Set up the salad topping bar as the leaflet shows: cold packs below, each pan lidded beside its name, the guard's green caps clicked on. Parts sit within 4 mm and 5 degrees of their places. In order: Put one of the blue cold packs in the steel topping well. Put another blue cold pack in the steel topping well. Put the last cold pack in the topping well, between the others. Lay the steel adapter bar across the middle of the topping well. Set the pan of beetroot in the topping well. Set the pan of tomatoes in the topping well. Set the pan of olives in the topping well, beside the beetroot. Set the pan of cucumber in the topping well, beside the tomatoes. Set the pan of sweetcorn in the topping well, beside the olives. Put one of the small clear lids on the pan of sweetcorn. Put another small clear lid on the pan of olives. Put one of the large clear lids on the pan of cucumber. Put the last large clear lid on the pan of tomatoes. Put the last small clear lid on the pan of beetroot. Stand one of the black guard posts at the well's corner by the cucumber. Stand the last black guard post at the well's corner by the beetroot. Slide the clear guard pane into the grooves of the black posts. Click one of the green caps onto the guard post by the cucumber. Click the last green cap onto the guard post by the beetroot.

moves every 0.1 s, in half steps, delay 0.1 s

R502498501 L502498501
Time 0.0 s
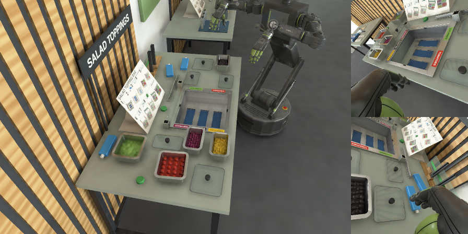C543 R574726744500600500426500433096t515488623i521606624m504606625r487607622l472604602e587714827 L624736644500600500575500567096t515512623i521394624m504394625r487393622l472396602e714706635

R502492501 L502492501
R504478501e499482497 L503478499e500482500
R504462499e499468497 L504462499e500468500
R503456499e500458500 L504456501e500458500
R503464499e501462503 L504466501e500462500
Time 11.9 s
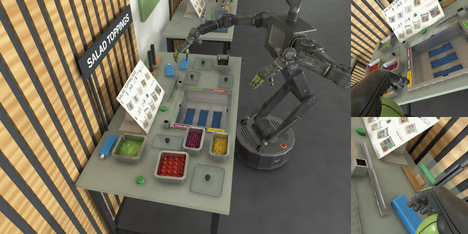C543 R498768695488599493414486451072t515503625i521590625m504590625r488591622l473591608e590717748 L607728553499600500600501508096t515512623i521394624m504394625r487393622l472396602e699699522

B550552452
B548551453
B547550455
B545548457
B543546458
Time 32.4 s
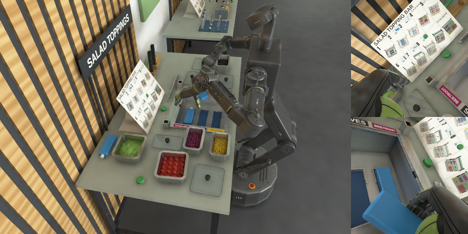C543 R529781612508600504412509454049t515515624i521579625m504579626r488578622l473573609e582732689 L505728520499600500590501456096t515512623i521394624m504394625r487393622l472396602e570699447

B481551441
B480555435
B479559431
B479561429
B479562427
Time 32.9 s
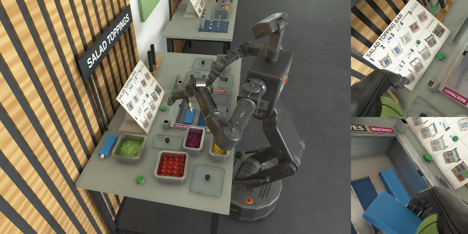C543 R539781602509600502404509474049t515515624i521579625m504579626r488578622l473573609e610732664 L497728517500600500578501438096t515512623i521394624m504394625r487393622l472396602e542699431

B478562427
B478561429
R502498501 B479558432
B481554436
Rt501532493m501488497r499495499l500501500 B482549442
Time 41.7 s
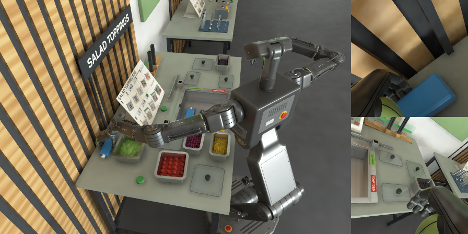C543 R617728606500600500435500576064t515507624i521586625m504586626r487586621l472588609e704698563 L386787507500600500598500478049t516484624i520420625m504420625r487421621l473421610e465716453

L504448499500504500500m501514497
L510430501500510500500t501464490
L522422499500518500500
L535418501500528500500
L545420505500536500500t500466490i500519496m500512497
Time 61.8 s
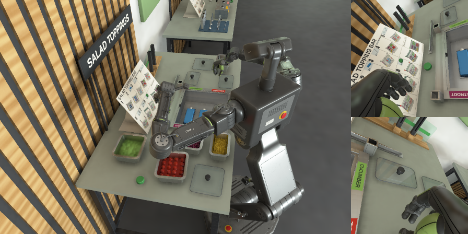C543 R562769646500600501426500567015t515532625i523561626m506562625r490540566l478539559e650721597 L475731521500600500535500406064t515493624i521414625m504414625r487414621l473412609e475699423

L496494492
hold
hold
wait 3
L506498500
L506498500500498500500
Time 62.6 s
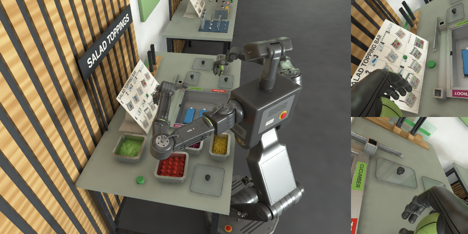C543 R562769646500600501426500567015t515532625i523561626m506562625r490540566l478539559e650721597 L474730520501600500539500408064t515493624i521414625m504414625r487414621l473412609e475699422

hold
hold
B500500501
B502499508
B505497520
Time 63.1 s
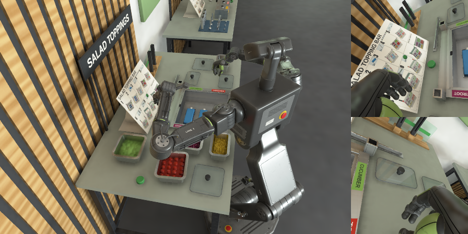C543 R562769646500600501426500567015t515532625i523561626m506562625r490540566l478539559e650721598 L475730520501600500540500408064t515493624i521414625m504414625r487414621l473412609e475699423

B509494535
B513492548
B515491559
B517490567
B519490572
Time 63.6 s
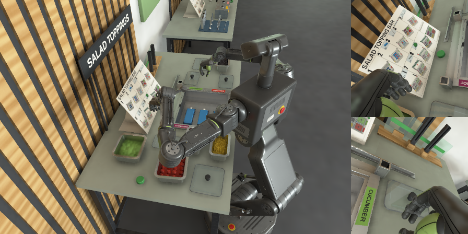C543 R535770645500600500416500554015t515532625i523561626m506562625r490540566l478539559e633721610 L470730506501600500555500416064t515493624i521414625m504414625r487414621l473412609e485699413

B519490573
B518490571
B517490566
B516491559
B513492549
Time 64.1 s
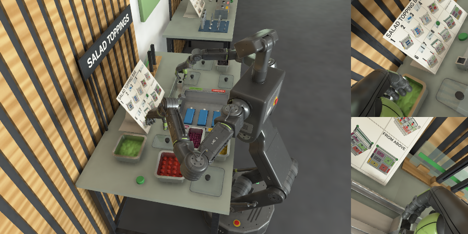C543 R494769635500600500405500530015t515532625i523561626m506562625r490540566l478539559e597721627 L467730484501600500575500433064t515493624i521414625m504414625r487414621l473412609e506699397

B509494536
B505497521
hold
hold
hold
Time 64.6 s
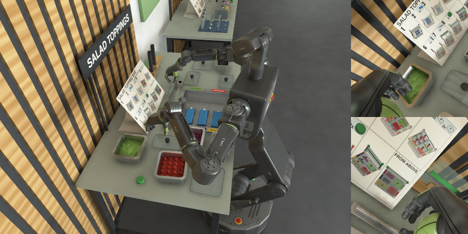C543 R480769629500600501402500521015t515532625i523561626m506562625r490540566l478539559e581721632 L468730476500600500580500441064t515493624i521414625m504414625r487414621l473412609e517699392

hold
hold
R499516502
R499534502
R497552501
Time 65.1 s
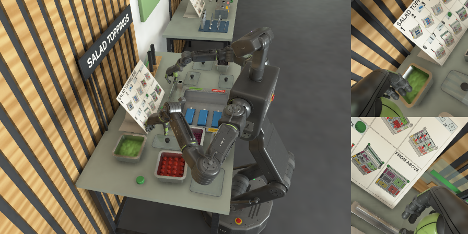C543 R480772629500600500402500521015t515532625i523561626m506562625r490540566l478539559e580722631 L468730476501600500580500441064t515493624i521414625m504414625r487414621l473412609e517699393

R497558503
R499558502
R502548501
R502536501
R503526499
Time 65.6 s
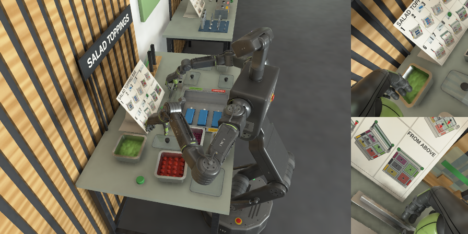C543 R479786630500600500402500521015t515532625i523561626m506562625r490540566l478539559e579728629 L468730476500600500580500441064t515493624i521414625m504414625r487414621l473412609e517699393

R503514499
R502504501
hold
Ri501502500
Rt500506500i500496500m500495500
hold
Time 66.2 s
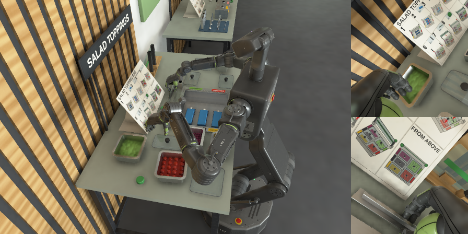C543 R479789630499600500402499521014t515532625i523560625m506562625r490540566l478539559e579730628 L468730476500600500580500441064t515493624i521414625m504414625r487414621l473412609e517699393

hold
R504502499t500506500i500495500m500495500
Rt500505500i500495500m501500500
Rt500502500i500499500m500499500
R506504500499500497500t500508497i499497498m500497498r500500499
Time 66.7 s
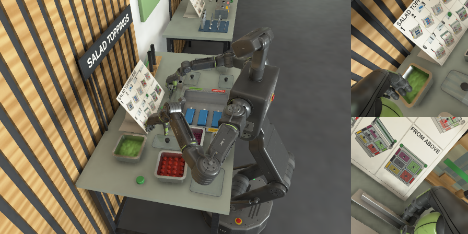C543 R479789630499600501402499521004t515538625i524556626m506557626r490540566l478539559e579730628 L468730476501600500580500441064t515493624i521414625m504414625r487414621l473412609e517699393

Rt501514494i498494497m499493496r500500497l501500497
Rt502517492i498491496m499491495
R504502499t502516493r500500497
R503502497t502517493i499490496m499491496r500500497l501501498
R499502483i499491497l501501498
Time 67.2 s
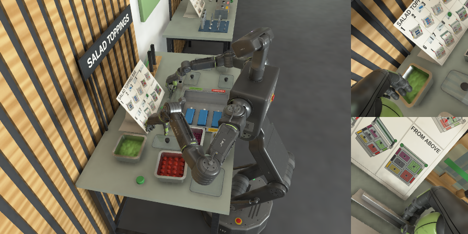C543 R479789630500600500402500521002t515540624i523557625m506557625r490540563l479539556e579730628 L468730476500600500580500441064t515493624i521414625m504414625r487414621l473412609e517699393

R497502465t502517494r500500497l500500498
R495502458r500500497l500500498
R495502465
R499502478r500501498l500501498
hold
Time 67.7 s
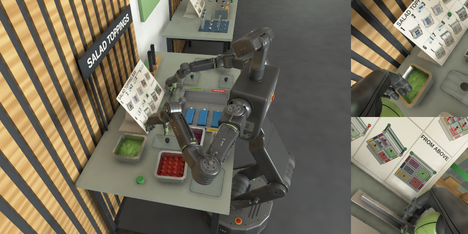C543 R478789623500600500402500521002t515540624i524556625m506556625r490540559l479540553e577731627 L468730476500600500580500441064t515493624i521414625m504414625r487414621l473412609e517699393

R503502497
Rr499501499l500501499
Rt502513495i498494497m500494497
Rt501504498i499498499m500498499r500500499
R503500497t500499500i500501500m500501500r501499501l500499501
R503498497t500497500i501503500m500503500
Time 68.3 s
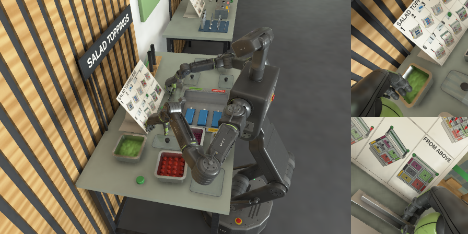C543 R477789622500600500402500521003t515539624i523556625m506557625r490541557l478541551e577731627 L468730476500600500580500441064t515493624i521414625m504414625r487414621l473412609e517699393

R503494499t500495500i501505500m500505500
R503480499t500493500i500507500m500506500r499500503l501499503e500486506
R502462501t500495500i500504500m500503500r499499504l501499504
R505452504i500501500l500499503
R506448508m500499500r500501504
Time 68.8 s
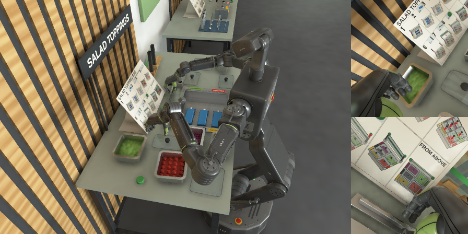C543 R477784622500600500402500521016t514532624i524563625m506563625r490540561l479539555e577728628 L468730476500600500580500441064t515493624i521414625m504414625r487414621l473412609e517699393

R507450523r500501504l500500502
R509456537
R512460546
R513466549r500500501l500500502
R511474542
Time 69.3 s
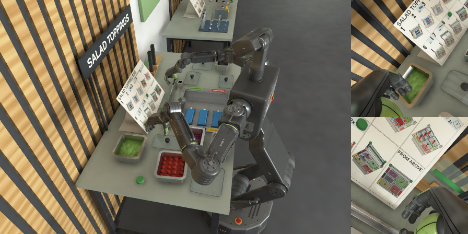C543 R479772630500600500402500521015t515532624i524562625m506562625r490540565l478539558e579723631 L468730476500600500580500441064t515493624i521414625m504414625r487414621l473412609e517699393

R509482530
R505490516l501500501
hold
R503498499
hold
R504502501
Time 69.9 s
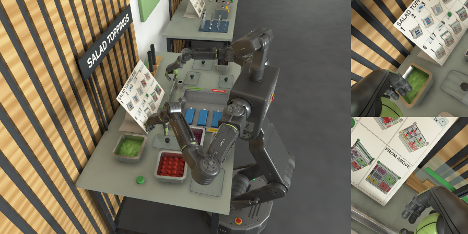C543 R480769636500600500402500521015t515532624i524562625m506562625r490540566l479539560e580721632 L468730476500600500580500441064t515493624i521414625m504414625r487414621l473412609e517699393

R504516499
R503534499499498502500
R503552499
R504558499502498501500
R505556497e498516493
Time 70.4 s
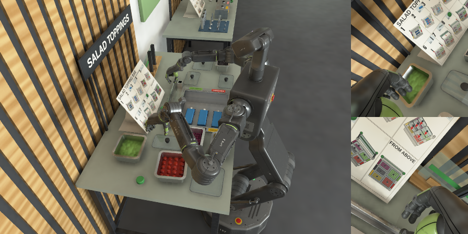C543 R481776636500600500402500521015t515532624i524562625m506562625r490540566l479539560e581724631 L468730476500600500580500441064t515493624i521414625m504414625r487414621l473412609e517699393

R503550499
R502536501
R503528499
R503512499
hold
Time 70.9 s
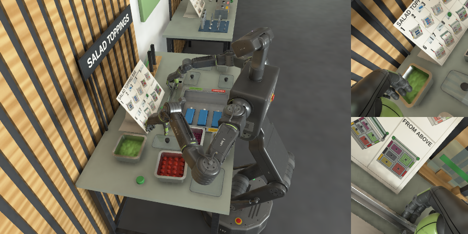C543 R481789635500600501402500520015t515532624i524562625m506562625r490540566l479539560e580729629 L468730476500600500580500441064t515493624i521414625m504414625r487414621l473412609e517699393

hold
Rt500505500i500497500m500496500
hold
Rm500496500
R504502501t500504500i500496500m500501500
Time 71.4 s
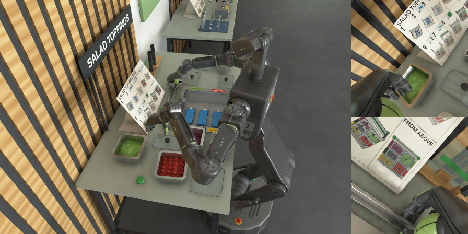C543 R481789635499600501402499520008t515536624i524559625m506559625r490540566l479539560e580729629 L468730476500600500580500441064t515493624i521414625m504414625r487414621l473412609e517699393

Rt500504500
Rt500504500i500496500
Rt500504500i499500500
Rt501504498i499498499m500498499
Rt501510496i498495498m500495498r500500498l500500498
Rt502515494i498491497m500492497r500500497
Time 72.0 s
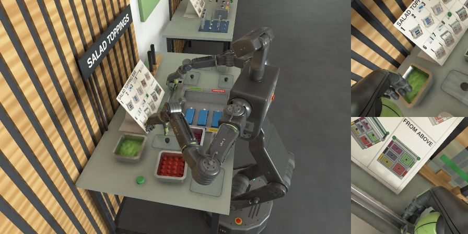C543 R481789635499600501402499520005t515539625i524558625m506560625r490540566l479539560e580729629 L468730476500600500580500441064t515493624i521414625m504414625r487414621l473412609e517699393

Rt502515494l501500497
R504498501t502515494r500500497l501500497
R504490501r500500497
R504476501i499491497l500500498
R503458499499498502500r500500497l500500498
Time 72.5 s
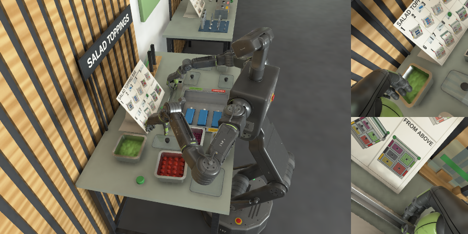C543 R481789635500600501402500520002t515541624i523557625m506558624r490540562l479539556e580729629 L468730476501600500580500441064t515493624i521414625m504414625r487414621l473412609e517699393

R510444491499490504500
R521440482499482504500i498492497r500501497l500501498
R532436475499474504500
R538436468498466506500
R543442466497462508500m499494497r500501498l500501498
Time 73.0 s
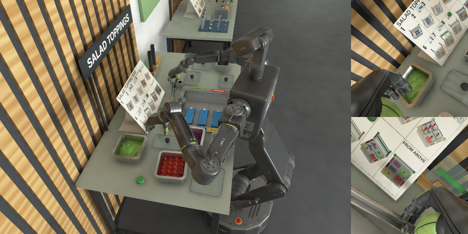C543 R485775632498600500400498508002t515541624i524557625m506558624r490541558l479540553e586724633 L468730476500600500580500441064t515493624i521414625m504414625r487414621l473412609e517699392

R544450462496462507500
R544456462496462505500
R542460462496460505500r499501499l500501499
R543468460494460506500
R543476460494462506500e526492504
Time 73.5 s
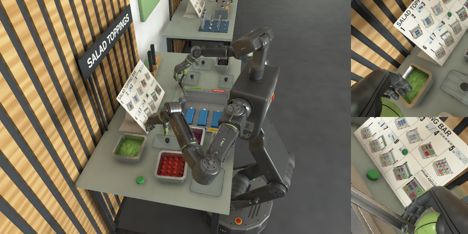C543 R496763622493600495404492473002t515541624i524557625m506557624r490542556l478541551e597720636 L468730477500600500580500441064t515493624i521414625m504414625r487414621l473412609e517699393

R545486460494462504500e522494503
R546492458494460504500
R544502456492460504500
R544510456492462504500
R546518452493462502500
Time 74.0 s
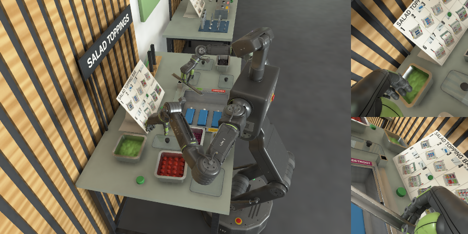C543 R507760611491599487421485441002t514541624i524557625m506557624r490542556l478542551e604720636 L468730476500600500580500441064t515493624i521414625m504414625r487414621l473412609e517699393

R546524450495462503500
R544530450493462502500
R545534448493462502500
R547538442493462502500
R548540438494462500500e497516495
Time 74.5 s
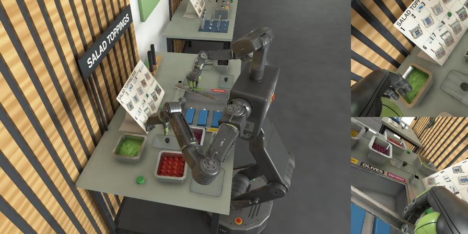C543 R520768597495597478447479418002t514541624i524557625m506557624r490542556l478542551e607724635 L468730476500600500580500441064t515493624i521414625m504414625r487414621l473412609e517699393

R546534439494466500500
R539526446494470500500
R532518456494476498500
R523510470496484499500
R514504484498492499500
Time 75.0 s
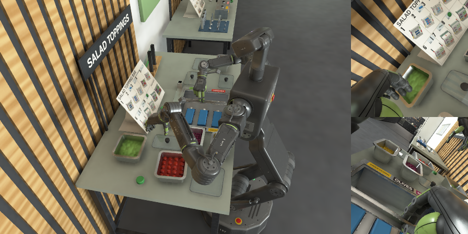C543 R531776582502596472473474407002t514541624i523557625m506557624r490542556l478542551e606729633 L468730476500600500580500441064t515493624i521414625m504414625r487414621l473412609e517699393

hold
hold
hold
hold
R498504506498502499500
R496514511496506499500
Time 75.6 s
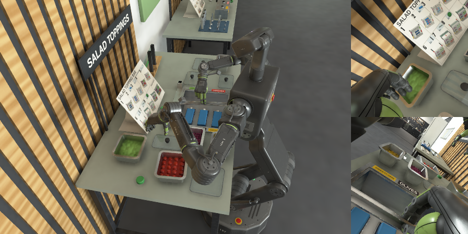C543 R533777580504596471476473407002t514541624i524557625m506557624r490542556l478542551e605730633 L468730476500600500580500441064t515493624i521414625m504414625r487414621l473412609e517699393

R499520510
R501520504
R500516500500500500500
R498512499
R494506500t502513495r500501500
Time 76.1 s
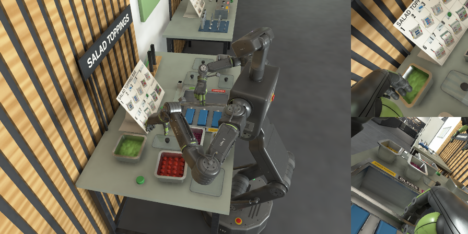C543 R532782582504595469474472408002t514541624i523557625m506557624r490542556l478542551e605732632 L468730477500600500580500441064t515493624i521414625m504414625r487414621l473412609e517699393

R493504502501500503500
R497508503502500507500
R499514502503500511500
R502518501504502514500
R504516501503502511500
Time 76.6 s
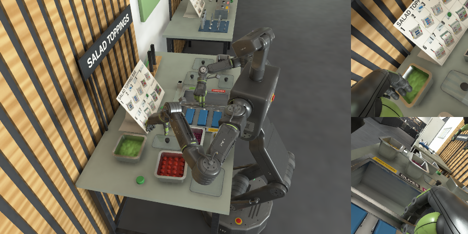C543 R531785582500596470475471407002t516541624i524557625m506557624r490543556l478542551e605734632 L468730476500600500580500441064t515493624i521414625m504414625r487414621l473412609e516699393

R502510501502500507500t499514495
hold
hold
R502498501
R504494501
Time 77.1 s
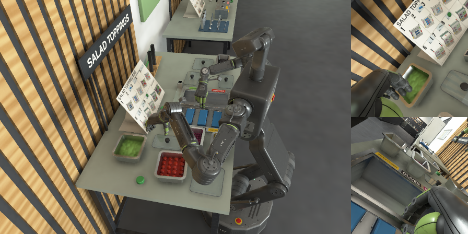C543 R531787582495596472477471407002t515541624i524557625m506557624r490543556l478542551e607734631 L468730476500600500580500441064t515493624i521414625m504414625r487414621l473412609e516699393

R503494503
R504496506
R506498508
R505498510
R504500506504500499500
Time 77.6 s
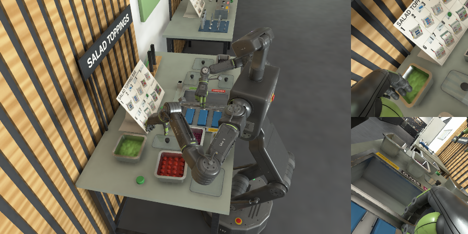C543 R532787583495596471477471407002t514541624i523557625m506558624r490543556l478542551e608733632 L468730476500600500580500441064t515493624i521414625m504414625r487414621l473412609e516699393

R503504503511500499500
R503504499520500496500
R502504494528500492500t500512495i499490496m500493497
R501504492530500493500e478484508
R501504492527500494500
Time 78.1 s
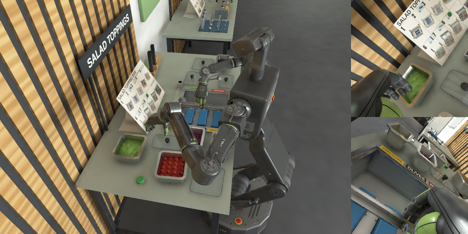C543 R531788582498599487476487404001t515542624i524557625m506558624r490543556l478542551e606732632 L468730476500600500580500441064t515493624i521414625m504414625r487414621l473412609e516699393

R501504496518500496500
Ri497492497
hold
hold
Rt500506498i500496499m500497499 L508498509498508499500t500508500i500492500m500492500r500491500l500493497
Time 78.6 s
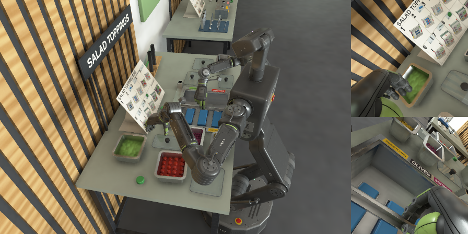C543 R531788582500600498476498403002t515541624i523557625m506558624r490543556l478542551e603730633 L468730476500600500580500441064t515493624i521414625m504414625r487414621l473412609e516699393

R504502501t501500500i501500500m500499500 L513500517499516497500
R504500501t500498500i501502500m500502500 L520504523497522497500i500493500l500494498
R504496501t500496500i500504500m500504500 L524506529495528496500l500499500
R504480501t500490500i500508500m500509500r500499502l500499501 L528506535493534496500
R502460501t500489500i500508500m500509500r500500504l501498505 L531508540494536494500l499500500
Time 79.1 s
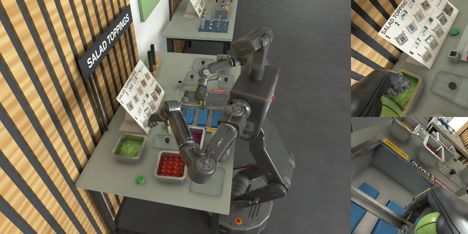C543 R531788582500600498476498403006t515539624i524559625m506560625r490543556l478542551e603730633 L471731481503600498570496429079t515500624i521406625m504406625r487405621l473404607e513700395

R501444496502502501500i500504500m500503500r500499503l500499504 L532510542494536494500l500499500
R500434487504506499500r500498506l501498504 L534512543493536496500
R497428472514510496500m500498501r500498505l500499504 L536514544492536497500
R491428457522514492500t500500501r500500504l501499504 L538516544492536497500
R487430449527518490500r500500502l500500503 L538516544493534496500
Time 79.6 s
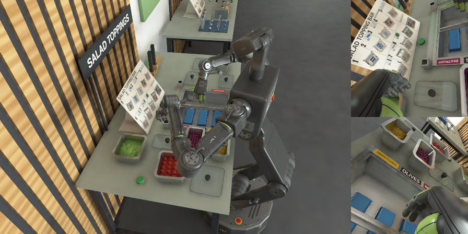C543 R531771578502600505471506405023t515528624i524565625m506566625r490540563l478539557e601725635 L481735493504599488538487408080t515501624i521406625m504406625r487405621l473404607e502702403

R488436447527520490500r500500502 L537518546492534497500
R489448452524518491500 L537520546492536497500e457504553
R493460460520514492500l501500501 L539522547492536497500
R495472471515510492500 L539522547494536500500
R498482480510508495500 L539526547494536500500
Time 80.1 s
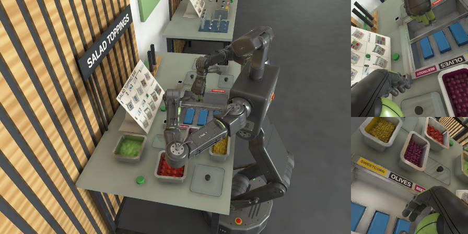C543 R528757567512596526458529414022t515528625i524565625m506566626r490541566l479539559e580719632 L490741505502598479506479402080t515501624i521406625m504406625r487405621l473404607e490704416

R501488490 L538524544493536502500
L538528542491536501500
R502498501500500500500 L537530542493536502500
R502498501 L533530539493534502500
L529526533493532502500
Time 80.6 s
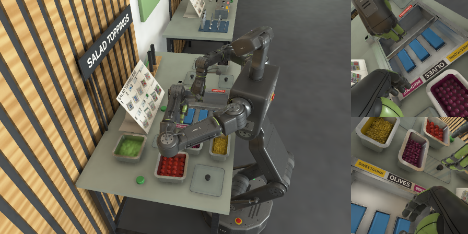C543 R527755565514595529456532416022t515528625i524565625m506566626r490541566l479539560e574717630 L499749517492596473473472408080t515501624i521406625m504406625r487405621l473404607e481709434

L525524527495528503500
L519518519497520503500e490504535
L513512511497514501500
L509504505500508500500
hold
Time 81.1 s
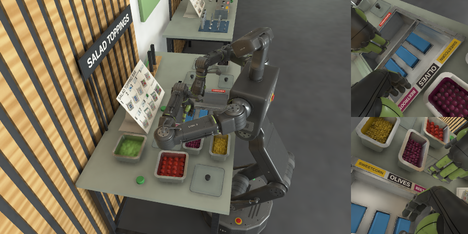C543 R527755565514595529456532416022t515528625i524565625m506566626r490541566l479539560e574718630 L504754523485595471456467416080t515501624i521406625m504406625r487405621l473404607e478712445

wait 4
L501498498
hold
hold
hold
B498502505
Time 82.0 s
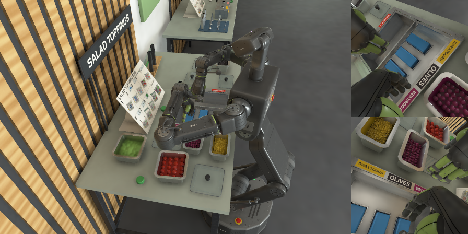C543 R527755565514595529456532416022t515528625i524565625m506566626r490541566l479539560e574718630 L504754523485595472455468416080t515501624i521406625m504406625r487405621l473404607e478712446

B494508518
L501498496 B487516536
B481522551
B478525559
B478526560
